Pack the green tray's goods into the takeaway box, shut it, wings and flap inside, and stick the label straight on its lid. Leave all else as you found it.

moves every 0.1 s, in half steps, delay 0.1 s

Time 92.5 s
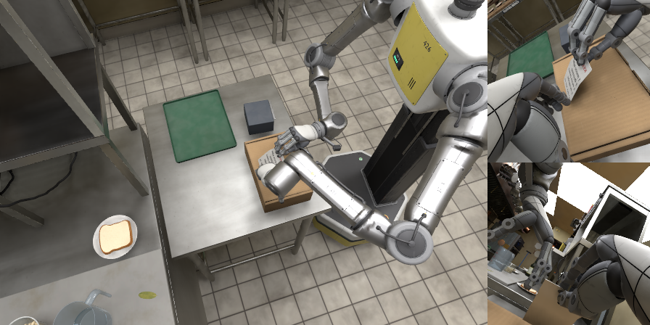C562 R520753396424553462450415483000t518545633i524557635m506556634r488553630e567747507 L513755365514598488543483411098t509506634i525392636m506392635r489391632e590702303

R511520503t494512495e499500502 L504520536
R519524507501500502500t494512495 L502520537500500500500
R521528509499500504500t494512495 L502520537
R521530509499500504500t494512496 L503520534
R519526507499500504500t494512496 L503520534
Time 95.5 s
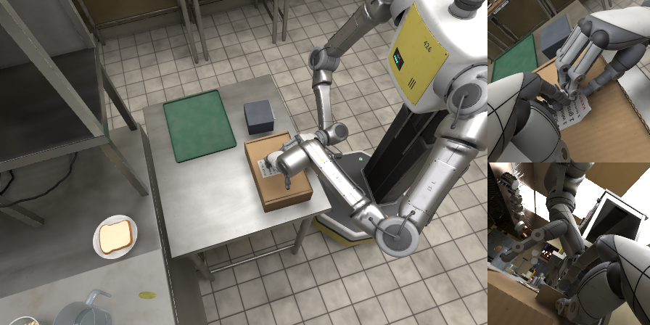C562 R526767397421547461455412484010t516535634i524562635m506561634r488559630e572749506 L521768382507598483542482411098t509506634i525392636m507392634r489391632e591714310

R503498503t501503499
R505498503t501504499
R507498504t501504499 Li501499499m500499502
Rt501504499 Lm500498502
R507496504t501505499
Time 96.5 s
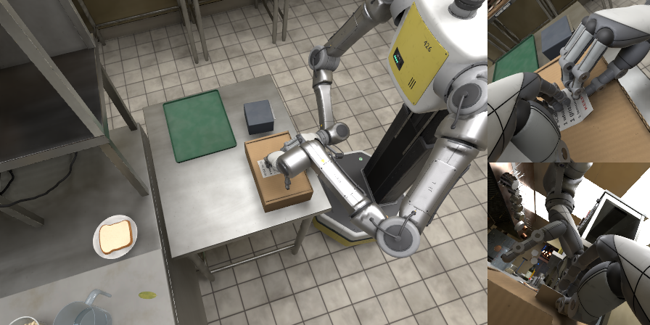C562 R527768398421547461456412484009t516537634i524562635m506561634r488559630e572749507 L521768383506598484542483411098t509506634i525391635m507393635r489391632e592714310

R511494503t501506498 Lm499495501
R511494503t501507498
R511494503t501507497
R512494505 Lm499494501
R514494504
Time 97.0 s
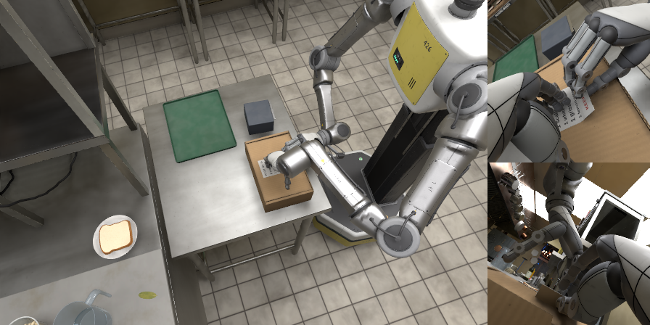C562 R528768398421547461456412484007t517538633i524562635m506561634r488559630e572750507 L521768383506599484542483411098t509506634i525391635m507392635r489391632e592714310

R514496504 Lm498495501
R513496503t501506498
R514494504
R514494504t501507498
hold
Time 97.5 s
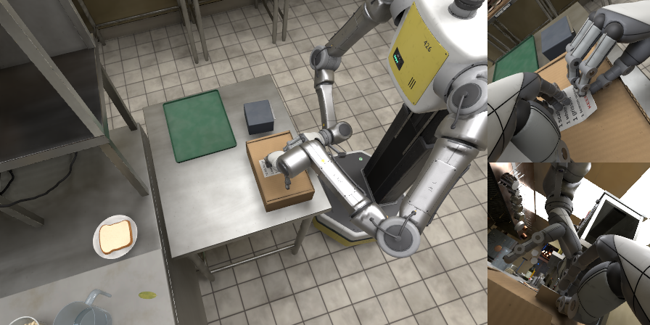C562 R530768399421547461456412484007t517539633i524562635m506561634r488559630e573750507 L521768383506599484542483411099t509506634i525391635m507391635r489391632e592714310

Lm498496501
hold
Rt501505498
R509496502 Lm497496501
R513496501t501504498
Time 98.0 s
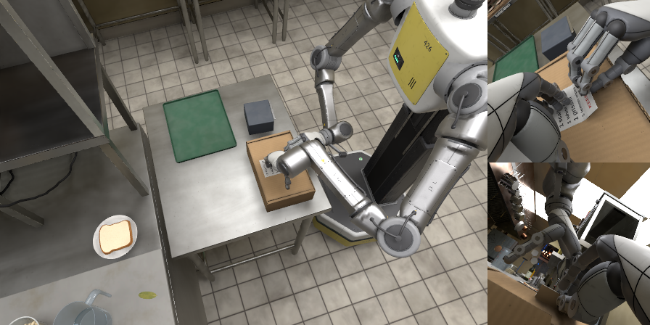C562 R530768399421547461455412484005t517540633i524562635m506561634r488559630e573750508 L521768383506599484542483411099t509506634i525391635m507391635r489391632e592714310

R517494501 Lm497497501
R517494501500498500500t501504499
R514496504t500498501i500501500m500502500r500503501
R507500502t499495502i500502500m500503500r500506501
R505500503t499494502i500502501m500503501 Lm499498501
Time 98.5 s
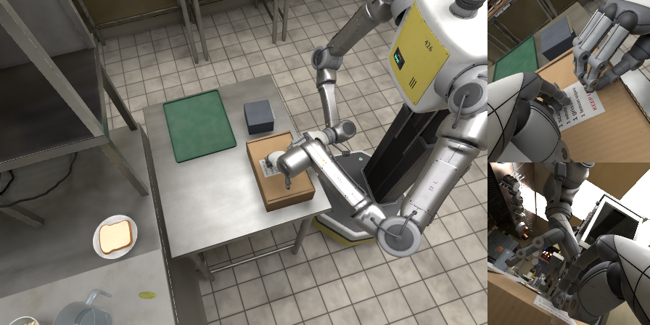C562 R534767399421547461456412483005t517541632i524563635m506563634r488561631e575751508 L521768383506599484542483411099t509506634i525391635m506391635r489391632e592714310

R505500503 Lm499498500
R505500503
hold
R502498501i500501500 Lm499498501
hold
hold
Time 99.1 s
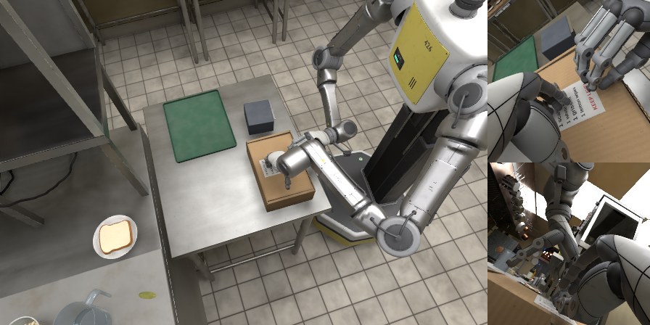C562 R535767399421547461456412483012t516537634i524565636m506565635r488565631e575751509 L521768383506598484542483411099t509506634i525391635m506391635r489391632e591714310

R511496509t499496500i500503500m500504500r500504500 L506510498
R524494518t499493500i500507500m500507500r500507500 L508508500m499499502
R535490528t498490500i500509500m500510500r500510500 L515508502
R539488535t498490500i500510500m500510500r500511500e512502530 L522508506
R536480546t499492500i500508500m500508500r500509500e507496542 L534510509
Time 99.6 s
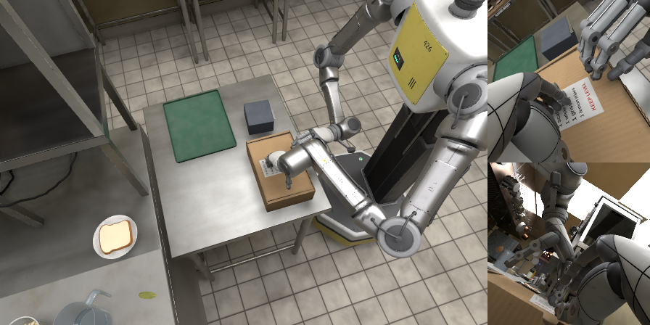C562 R539766403421548461455412483029t515528634i524573636m506574635r488574631e578751512 L522768383506598484542483411100t509506634i525391635m504390635r489391632e592714310

R529476558t499495500r500505500e507490554 L541510512m502501501
R517472574e503480570 L543510513
R504468582e495472578 L543510513m503502501
R493466581e490466577 L543510513
R486468577e489462574 L543506511m504502501
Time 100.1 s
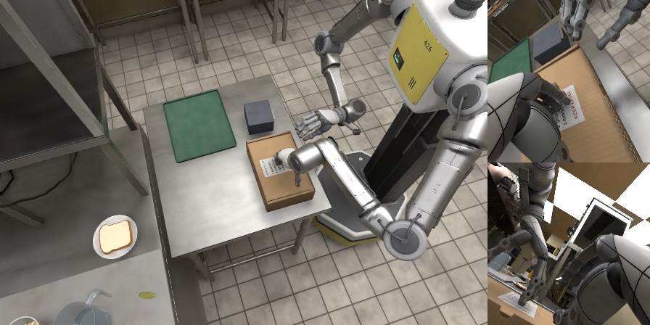C562 R544760418422548460455412483042t514522634i524580636m506580635r488581631e579748527 L530768385506598483543482411100t509506634i525391635m503390636r489391632e596716308

R481470572e488458568 L534494501m504502501
R478472569e487456566 L521476492m504502500
R475470567e489452563 L510460485
R474470570e489448565 L504452478m499500499
R475470567e491444563 L497450466
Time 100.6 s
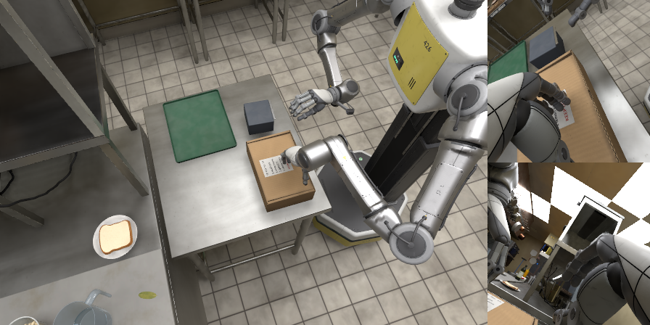C562 R538751439422548460455412483042t514521634i524580636m506580635r488581631e576737546 L537763384508598482542481411098t509506634i525391635m508393636r489391632e599714305

R478474562e495448555 L488448451m498499500
R488484539e497466534 L483446438
L479448431
R502498499 L477448425
L478450427
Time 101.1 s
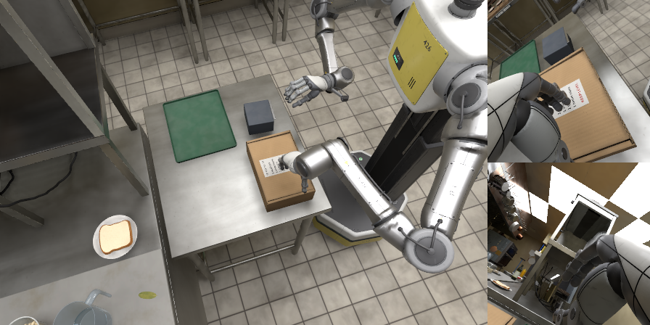C562 R535747449421547460455412483042t514521634i524580636m506580635r488581631e575726557 L532749370508598482542480411099t509506634i525391635m506392636r489391632e601701297

L482458443
L487470462
L495484483
hold
hold
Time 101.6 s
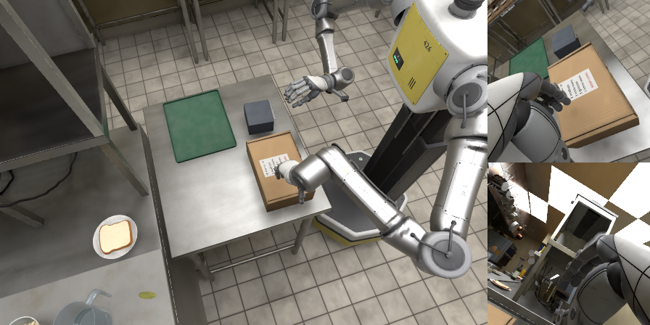C562 R535747449421547461455412483042t514521634i524580636m506580635r488581631e575727557 L528742359508598482542480411099t509506634i525391635m506392636r489391632e603692293

hold
hold
hold
hold
R502500499
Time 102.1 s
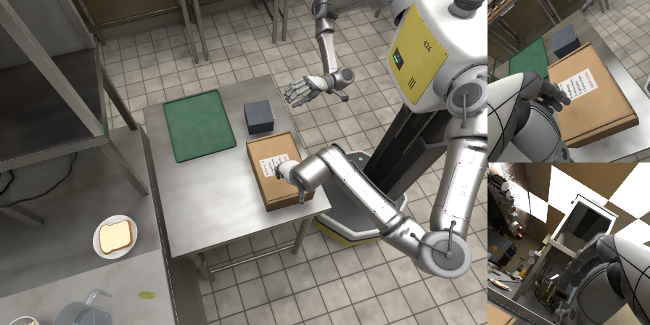C562 R535747449421547461455412483042t514521634i524580636m506580635r488581631e575727557 L529742359508598482542480411099t509506634i525391635m506392636r489391632e603692293

hold
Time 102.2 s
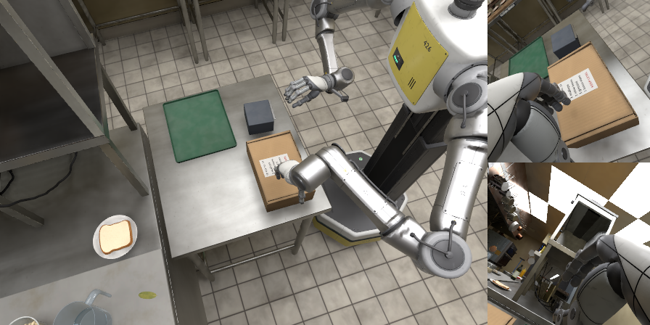C562 R535747449421547461455412483042t514521634i524580636m506580635r488581631e575727557 L529742359508598482542480411099t509506634i525391635m506392636r489391632e603692293

hold
hold
hold
hold
hold
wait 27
done
